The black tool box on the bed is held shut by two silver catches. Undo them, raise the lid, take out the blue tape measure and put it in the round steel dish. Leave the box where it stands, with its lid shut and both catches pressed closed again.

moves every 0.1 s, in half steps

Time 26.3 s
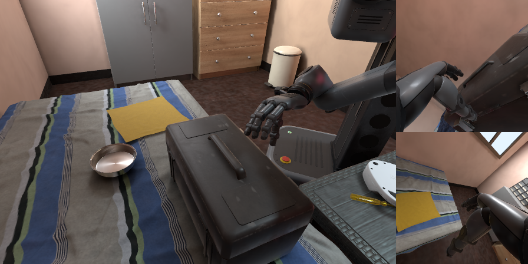C535 R505515508499600500408499540096t517487622i529606624m506607625r482607621e594485557 L543584359467579449571557542092t517508623i529399625m506399624r483399621e613509331

L502500501501502498500e430460500
Le432464503
L507504497502502501500i500501500m500501500r500501500e441470508
L536520476505506511500e455464505
L565534455509514519500t500499500i500501500r500501500
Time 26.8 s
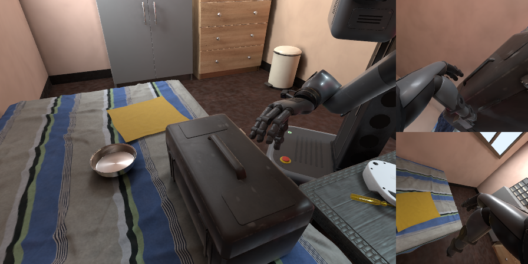C535 R505515508499600500408499540096t517487622i529606624m506607625r482607621e594485557 L548587356461579452570559541092t517507623i528400625m506399624r483399621e598499331

L587544446512522521500
L589544445513526519500m500501500r500501500
L577540453513524516500
L558532465511520512500
L533518481
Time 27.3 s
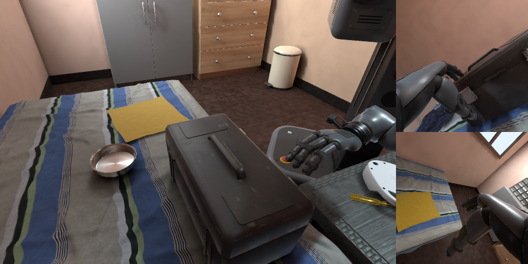C535 R505515507499600500408499540096t517487622i529606624m506607625r482607621e594485557 L567596345442576471568565534090t517506623i528400625m506400624r483400621e607499330

L512506494
L501500498500500500500
hold
hold
L492518494501500496500
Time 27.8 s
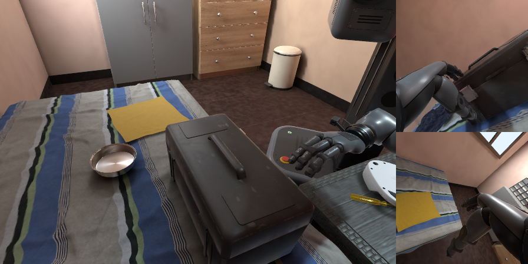C535 R505515508499600500408499540096t517487622i529606624m506607625r482607621e594485557 L568597344442576471568565534090t517506623i528400625m506400624r483400621e608499330

L485538487503500492500
L486544488504498491500
L496538495503498492500
L508526503503500495500
L519518508505500493500e502508501
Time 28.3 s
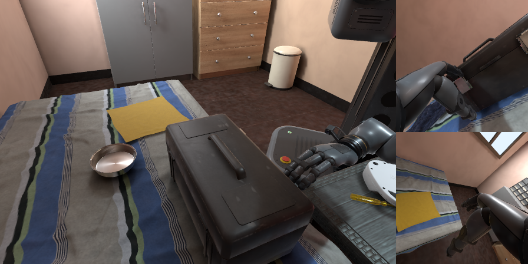C535 R505514508499600500408499540096t517487622i529606624m506607625r482607621e594485557 L567606343446580473571561536093t517506623i528400625m506394623r483400621e610504330

L525522510504500491500i500501500m500505501e502508501
L529528511504500491500m500509502
L529536511506500487500m500514503
L524544507509500484500m500519504
L517556504511500481500m500522504
